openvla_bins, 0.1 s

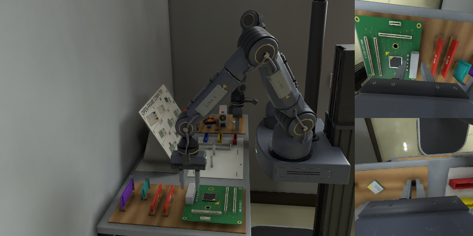R 311 49 1724, 5 93 35, -17 36 -92, 12. L 43 227 1117, 6 93 35, -98 -1 19, 38. Base. Camera 679, -5 -94 -35

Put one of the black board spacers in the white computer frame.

126 122 122 128 128 128 0 128 128 128 128 128 128 88 128 128 128
